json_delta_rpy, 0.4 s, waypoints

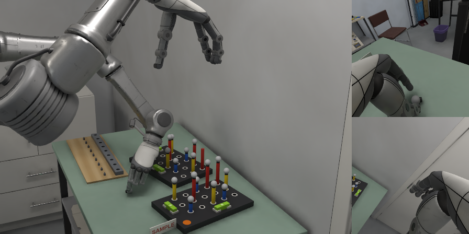R 538 -427 564, 0 0 -100, 100 0 0, 104, tips 9 -10 133, 25 112 135, 7 113 135, -11 113 131. L 553 30 37, -29 19 -94, 50 87 3, 17, tips 15 -27 134, 16 -74 135, 7 -47 80, -11 -43 72. Base. Camera 148 -1282 792, 37 86 -36, 92 -40 0

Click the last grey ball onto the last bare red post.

{"right": {"position": {"x": 0.0, "y": 0.1, "z": 0.0}}, "left": {"position": {"x": -1.3, "y": -0.1, "z": -12.0}, "rotation": {"roll": 0.7, "pitch": 3.8, "yaw": -9.6}, "thumb": {"thumb_x": -0.4, "thumb_y": 0.1, "thumb_z": 0.0}, "index": {"index_x": -0.6, "index_y": -0.2, "index_z": 0.1}, "middle": {"middle_x": -0.9, "middle_y": 0.0, "middle_z": -0.4}, "ring": {"ring_x": 0.0, "ring_y": -0.7, "ring_z": -0.5}}, "base": {"forward": 0.0, "left": -0.2, "turn_left": 0.0}}
